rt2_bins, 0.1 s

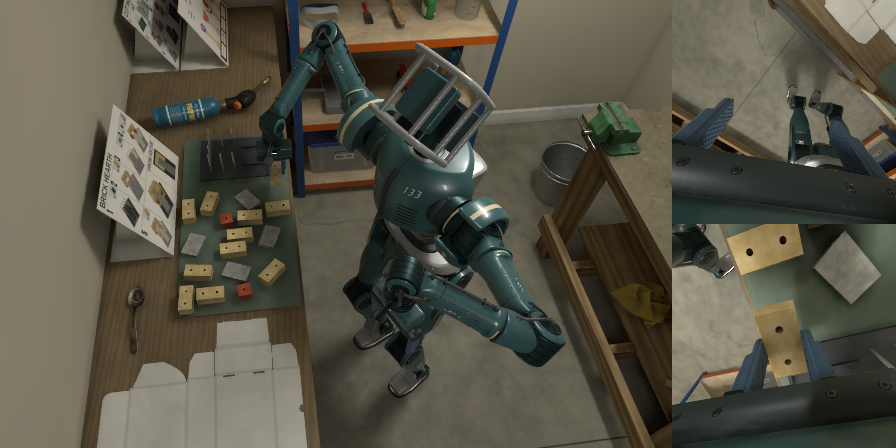R 229 -450 101, 1 -1 -100, 89 -46 1, 38. L 353 297 377, 0 0 -100, 0 -100 0, 110. Base. Camera 777 664 1478, -35 -48 -80, -83 56 2

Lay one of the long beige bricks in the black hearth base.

0 133 115 138 127 128 129 190 128 128 128 128 128 128 0 128 128 128
